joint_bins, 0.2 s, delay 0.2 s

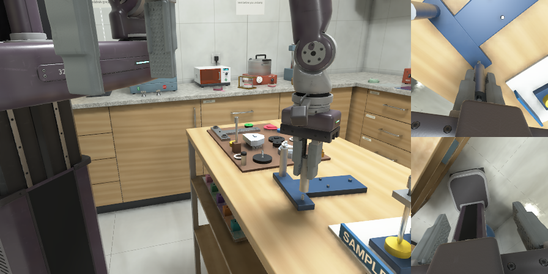R joints -8 10 1 139 0 30 8, 315 -152 1165, 0 0 -100, 0 -100 0, 94. L joints -2 61 0 107 1 12 75, 448 171 943, 1 0 -100, 96 -29 1, 17. Torso joints 879. Base. Camera 489 -351 1187, -42 85 -33, 90 44 -3

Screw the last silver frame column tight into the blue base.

128 128 128 128 128 128 128 255 128 130 129 126 128 127 128 0 128 128 128 128
